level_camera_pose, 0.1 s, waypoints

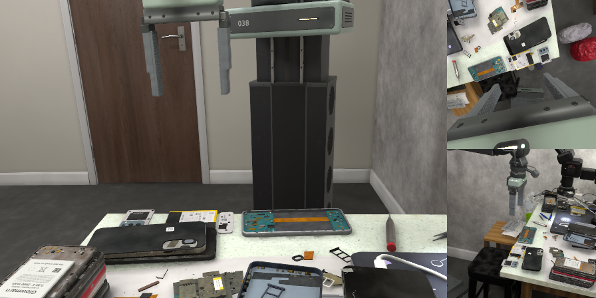R -55 79 595, 0 100 1, -99 0 16, 97. Camera 303, -2 29 96, 100 5 0
R486520399500600501401500516097

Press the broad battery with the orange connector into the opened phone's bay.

R482520392500600500400500506097
